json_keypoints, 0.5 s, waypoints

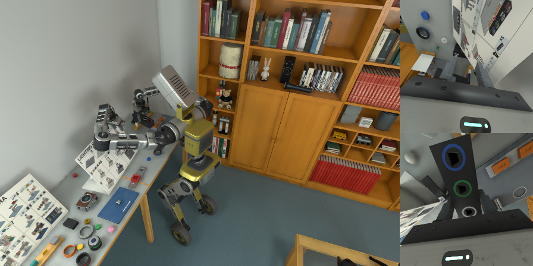R 485 -21 175, -1 -2 -100, -3 -100 2, 54. L 442 225 244, 11 -33 -94, 95 32 0, 45. Base. Camera -739 913 1227, 46 -63 -62, -79 -61 3
{"right": {"points": [486.5, -19.3, 294.8, 486.5, 15.6, 174.3, 484.0, -58.0, 175.4]}, "left": {"points": [429.0, 264.3, 356.6, 473.1, 235.1, 244.1, 411.7, 214.3, 244.1]}, "base": [0.0, 0.0, 0.000]}

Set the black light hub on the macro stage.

{"right": {"points": [501.8, -132.9, 288.8, 517.0, -111.5, 167.5, 478.0, -161.3, 170.4]}, "left": {"points": [428.9, 264.0, 356.7, 473.1, 234.9, 244.2, 411.6, 214.2, 244.1]}, "base": [-0.1, 0.0, 0.000]}
